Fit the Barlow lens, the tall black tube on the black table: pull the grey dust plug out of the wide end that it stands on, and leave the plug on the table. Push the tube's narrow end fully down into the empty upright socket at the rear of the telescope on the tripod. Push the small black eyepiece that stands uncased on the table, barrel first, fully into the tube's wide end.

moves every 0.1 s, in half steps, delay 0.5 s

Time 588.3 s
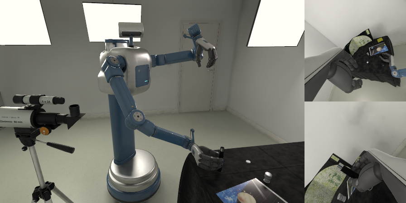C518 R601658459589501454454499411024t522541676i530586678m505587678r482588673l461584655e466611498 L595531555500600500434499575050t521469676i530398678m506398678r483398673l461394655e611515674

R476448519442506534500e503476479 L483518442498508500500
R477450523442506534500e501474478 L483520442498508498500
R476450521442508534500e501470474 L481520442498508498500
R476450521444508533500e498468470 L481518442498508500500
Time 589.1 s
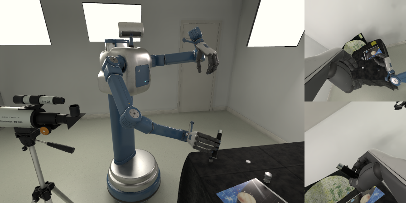C518 R594635465584506446462436433024t522541676i530586678m505587678r482588673l461584655e462601485 L590539533500600501443499582050t521469676i530398678m506398678r483398673l461394655e610517654

R476454521444504537500e482444456 L483518444498508500500
R476462521446504539500e476440457 L481520446498506500500
R476466521449504543500e474436457 L479522446498506498500
R477472523451504544500e470434457 L477522448
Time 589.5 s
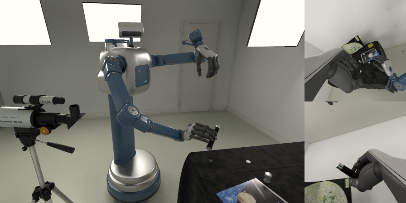C518 R589625468579505439479408466024t522541676i530586678m505587678r482587673l461584655e459592477 L586543520500600501448499585050t521469676i530398678m506398678r483398673l461394655e609519644

R477476523451504546500e469432460 L476524451
R477480523454504548500e471430463 L474524451498500500500
R477478523454504548500e471426465 L474526451
R479480523454504550500e472430469 L474526453
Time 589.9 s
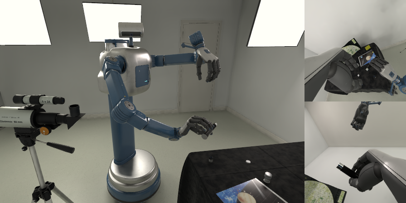C518 R585617472575503434506400503024t522541676i530586678m505587678r482587673l461584655e453579468 L583547508500600501452499588050t521469676i530398678m506398678r483398673l461394655e606521634

R479480523454504550500e472430473 L474526455
R477480525454506550500e481430478 L474530457
R477480525456506548500e475440481 L479532462
R479480525456506548500e470454484 L485540474
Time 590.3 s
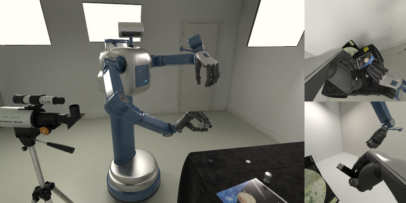C518 R580613476571505430538414533024t522541676i530586678m505587678r482587673l461584655e447565460 L578553497500600501453499589050t521469676i530398678m506398678r483398673l461394655e603523624

R479480523458504548500 L490544485
R481480523459504543500 L496550497
R482482520465504539500 L498546502
R488488516475504527500 L501532504
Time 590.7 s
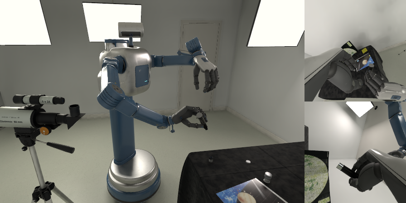C518 R575609480565504424568451555024t522541676i530586678m505587678r482587673l461584655e442552455 L573560486500600501453499588050t521469676i530398678m506398678r483398673l461394655e599525615

R493492511486502518500 L501520504
R497496506
hold
hold
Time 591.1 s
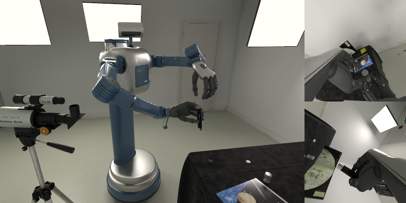C518 R571606483561502421578487561024t522541676i530586678m505587678r482587673l461584655e440542453 L571569484500600501453499588050t521469676i530398678m506398678r483398673l461394655e598531613

R498496502500500500500t499514496i499492497 L501498504
hold
hold
R503498506
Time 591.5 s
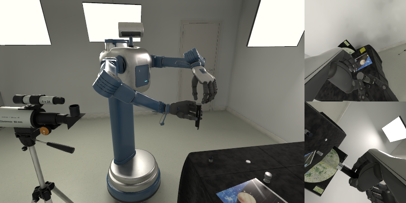C518 R570605485560501420580502560024t522541676i530586678m505587678r482587673l461584655e441539453 L571573484500600501453499588050t521469676i530398678m506398678r483398673l461394655e598532614

R503496506
L501496506
R501496504
hold
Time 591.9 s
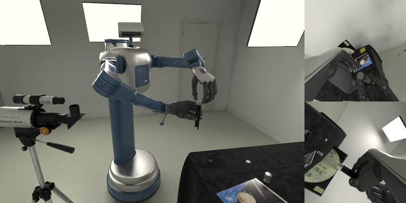C518 R570605485560501420580502560023t522541676i530585678m505587678r482587673l461584655e440539453 L571573484500600501453500588050t521469676i530398678m506398678r483398673l461394655e598533614

L498498502
Rt498512497i500493498 L498500502t500498500i500502500m500502500r500502500l500502500
Rt498511497i500494498 L497506504t500496500i500501500m500501500
Rt498510498 L495514507t500499500m500501500r500501500l500501500
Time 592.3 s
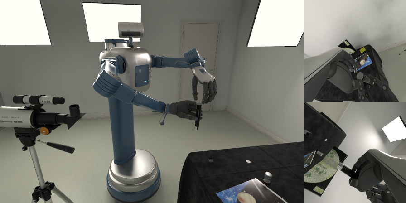C518 R570605485560501420580502560023t522541676i530585678m505587678r482587673l461584655e441539453 L572573484500600501453500588050t521469676i530398678m506398678r483398673l461394655e599533614

L493524507m500501500
Ri499495499m501496499r500499500 L493526507t500497500i500502500m500502500
Rt499510498m501497499 L493522505t500501500i500499500m500501500e498510496
L497512504t500497500i500502500m500501500
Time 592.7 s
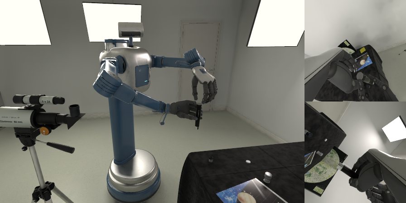C518 R570604485560501420580502560024t522541676i530585678m505587678r482587673l461584655e441539453 L571573484500600501453500588047t521467676i530399678m506399678r483399673l461396655e598533614

Rr501498499 Lt500502500i500500501m500499500
Li500501500
hold
hold
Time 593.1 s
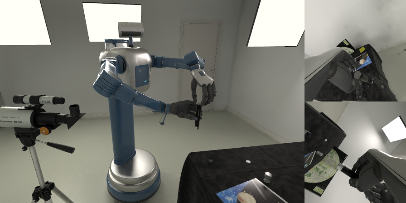C518 R570605485560501420580502560024t521541677i529585678m506587678r482588673l461584655e441539453 L570578484500600501453499588044t521466676i530400678m506400678r483399673l461396655e599536615

hold
hold
L496496502
hold
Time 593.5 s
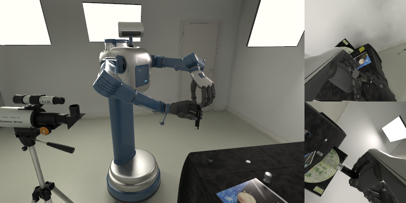C518 R570605485560501420580502560024t521541677i529585678m506587678r483587673l461584655e441539453 L570579484500600501453500588046t521467676i530400678m506400678r483399673l461396655e599535615

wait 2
Lt500498500i500502500m500503500r500503500l500503500
Rt500510498i500496499r500499500 Lt500496500i500504500m500505500r500505500l500505500
Li500504500m500505500
Lt500497500i500504500m500505500r500505500l500505500
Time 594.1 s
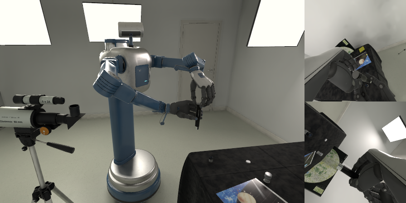C518 R570604485560501420580502560024t521541677i529585678m506587678r483587673l461584655e441539453 L570579484500600501453500588046t521467676i530400678m506400678r483399673l461396655e598535614

Lt500497500i500504500m500505500r500505500l500505500
Lt500497500i500504500m500505500r500505500l500505500
Lt500497500i500504500m500505500r500505500l500505500
Lt500497500i500504500m500505500r500505500l500505500
Lt500501500i500504500m500500499r500505500l500505500
Li500505500m500500499r500505500l500505500
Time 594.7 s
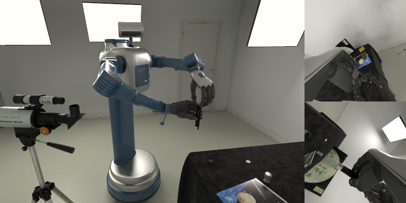C518 R570604485560501420580502560024t522541677i529586678m506587678r483588673l461584655e441539453 L570579484500600501453500588035t522463676i530406678m506407678r483406673l461403655e599535615

Li500505500r500505500l500505500
Li500505500r500505500l500506500
Lt500497500i500501500r500501500l500501500
Lt500493499i500501499m500501500r500499500
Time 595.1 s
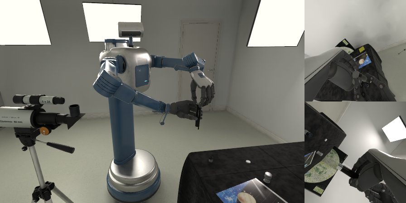C518 R570605485560501420580502560024t522541677i529586678m506587678r483588673l461584655e441539453 L570579484500600501453500588029t522461677i530411678m506410679r483413673l461409655e599535615

Lt500494499i500500499
Lt500494499i500503499m500502500r500501500l500501500
Li500505499m500503499r500501500l500501500
Lt500494499
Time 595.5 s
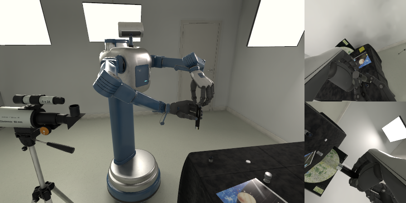C518 R570604485560501420580502560024t522541677i529586678m506587678r483588673l461584655e441539453 L570579484500600501453500588029t521463676i530415678m506410678r483418673l461415655e599535615

Lm500503499
L501496504
L501492504
L499484504
L499472504t500495499i499503499
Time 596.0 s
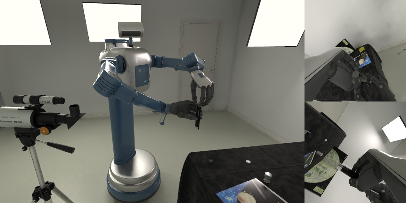C518 R570605485560501420580502560024t522541677i529586678m506587678r483588673l461584655e441539453 L570579484500600501453500588027t522460676i530414678m506410678r483418673l461415655e599535614

L498466502
L498466502
L497474504
L499484504
hold
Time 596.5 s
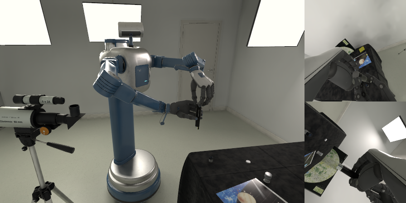C518 R570604485560501420580502560024t522541677i529586678m506587678r483588673l461584655e441539453 L570577484500600501453500588026t521460676i530415678m506410678r483418673l461415655e599534614

hold
L505498507
L511496511
L523496519
